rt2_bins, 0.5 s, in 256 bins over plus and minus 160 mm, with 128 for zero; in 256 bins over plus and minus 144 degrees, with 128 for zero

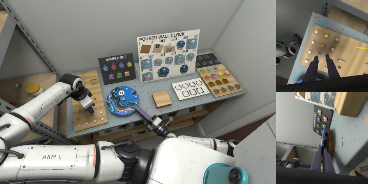R 336 309 42, 39 92 0, 0 0 -100, 6. L 214 537 70, 0 0 -100, 39 92 0, 27. Base. Camera 23 207 744, 51 16 -85, 36 -93 4

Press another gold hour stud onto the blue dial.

0 128 128 128 128 128 128 255 108 144 122 128 128 128 202 128 128 128
